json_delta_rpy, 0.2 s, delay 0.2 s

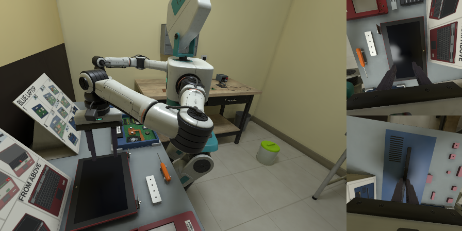R 551 -156 70, 0 0 -100, -95 -30 0, 11. L 352 411 118, -1 1 -100, 95 31 -1, 57. Base. Camera 165 865 512, -8 -89 -45, -100 4 9

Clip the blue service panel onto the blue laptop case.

{"right": {"position": {"x": -34.6, "y": 30.3, "z": 7.8}, "grip": 0.00}}
